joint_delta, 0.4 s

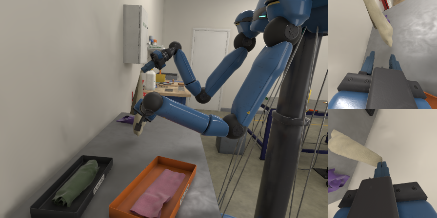R joints 3 26 125 28 -99 -123, 615 -136 395, 71 43 -56, 31 53 79, 2. L joints 7 14 97 58 -87 -105, 583 87 201, 33 -82 -47, -82 0 -57, 44. Torso joints 756. Base. Camera 418 998 469, 7 -97 -24, -100 -8 5

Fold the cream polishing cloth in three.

R544517457632480346499 B500500500
